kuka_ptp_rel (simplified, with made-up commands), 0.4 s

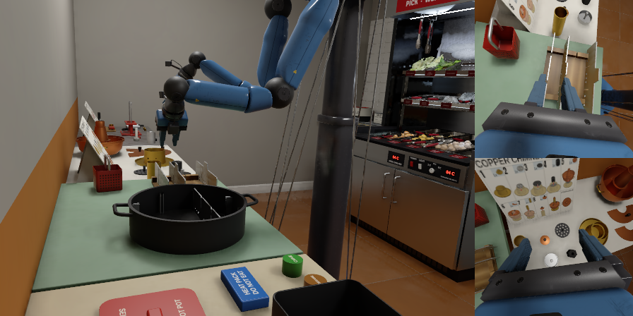R joints 20 1 121 0 -84 160, 523 -376 1107, 58 -21 -79, -6 -97 21, 94. L joints 0 17 80 37 -92 99, 552 79 995, 5 -60 -80, -100 -10 1, 32. Torso joints 845. Base. Camera 656 1339 1210, -26 -94 -21, -97 26 4

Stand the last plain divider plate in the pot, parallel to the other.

R: PTP_REL {A1 -0.08, A2 -0.06, A3 0.13, A4 -0.06, A5 -0.04, A6 0.05}
L: PTP_REL {A1 -6.81, A2 3.18, A3 -2.69, A4 -0.52, A5 4.05, A6 6.02}
